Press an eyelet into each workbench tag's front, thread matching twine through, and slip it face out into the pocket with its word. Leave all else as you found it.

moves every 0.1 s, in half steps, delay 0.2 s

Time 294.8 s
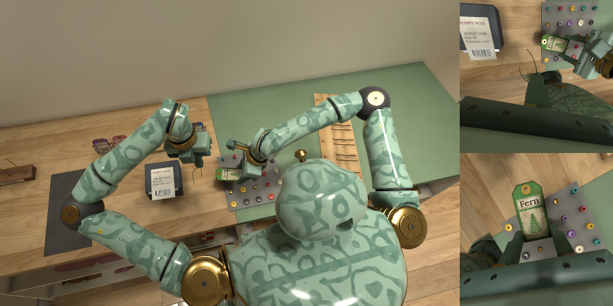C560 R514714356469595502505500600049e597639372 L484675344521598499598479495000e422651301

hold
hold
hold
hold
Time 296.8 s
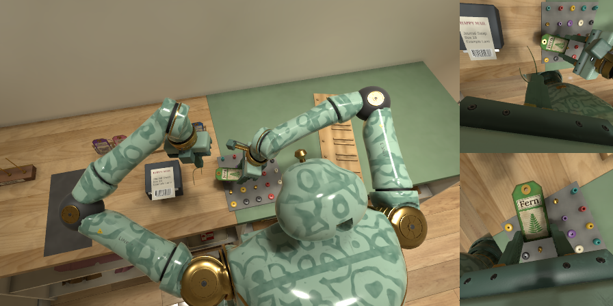C560 R514714356469595502505500600049e597639372 L484675344521598499598479495000e422651301

R458496482
R445494477
R447492476
R463492483
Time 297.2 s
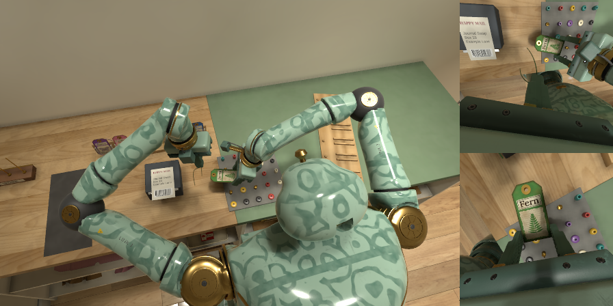C560 R508713353469595502505500600049e593639371 L484675344521598499598479495000e422651301

R479494491
R491496495
hold
hold
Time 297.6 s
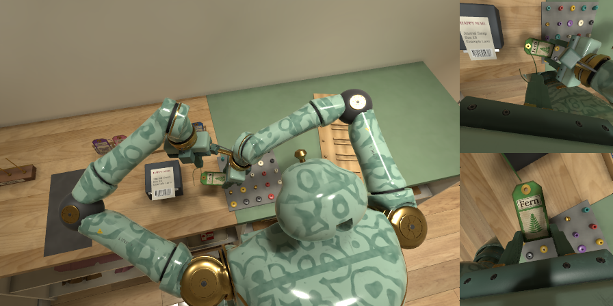C560 R501712350469595502505500600049e584638369 L484675344521598499598479495000e422651301

hold
hold
hold
hold
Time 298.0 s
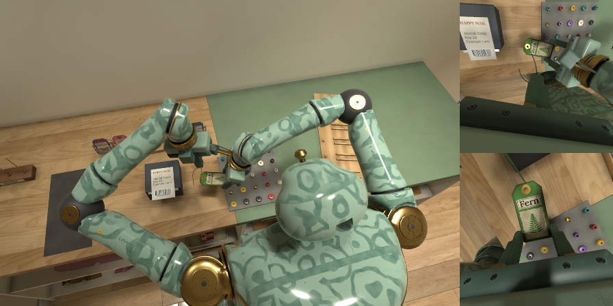C560 R501712350469595502505500600049e584638369 L484675344521598499598479495000e422651301

hold
hold
hold
hold
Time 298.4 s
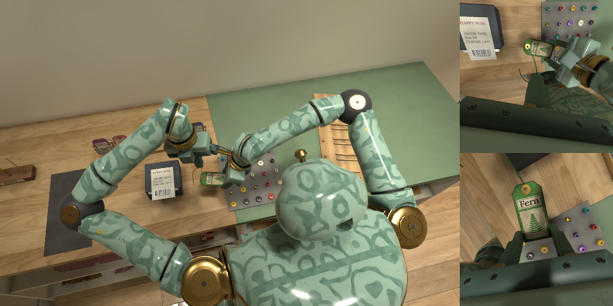C560 R501712350469595502505500600049e584638369 L484675344521598499598479495000e422651301

hold
hold
hold
hold
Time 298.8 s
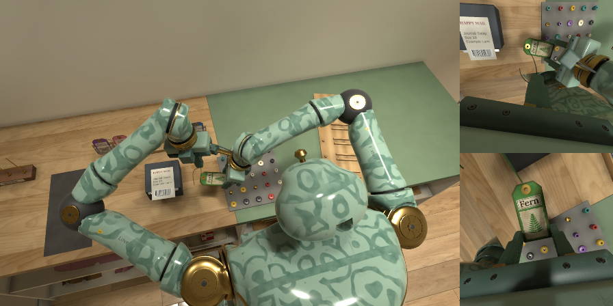C560 R501712350469595502505500600049e584638369 L484675344521598499598479495000e422651301

hold
hold
hold
hold
